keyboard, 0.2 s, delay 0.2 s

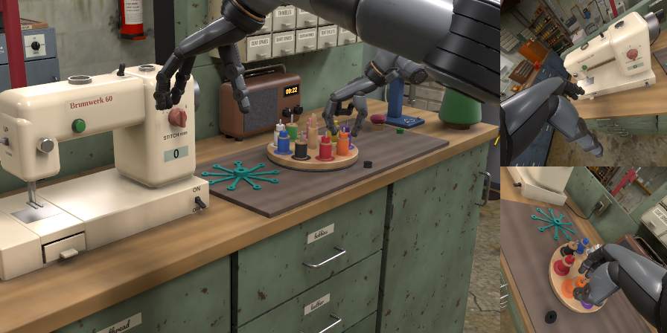R 228 440 1491, -2 100 2, -96 -3 28, 30, tips 17 24 123, 26 70 125, 6 70 124, -13 40 66. L -62 243 964, 0 100 0, 95 0 -31, 96, tips 17 13 122, 29 -106 123, 6 -107 125, -18 -107 121. Camera 538, 0 34 94, 100 -1 0

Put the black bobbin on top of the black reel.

R> d9 r16 s3 q8
